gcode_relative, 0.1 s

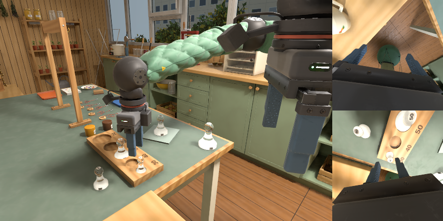R 918 -2 106, 1 0 -100, 0 -100 0, 42. L 618 170 269, 0 0 -100, 0 -100 0, 110. Camera 717 445 406, 22 -90 -36, -97 -24 -1

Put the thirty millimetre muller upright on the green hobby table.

T1 G91 G1 X-2.0 Y-1.3 Z-4.5
T2 G91 G1 X0.3 Y0.0 Z-0.3
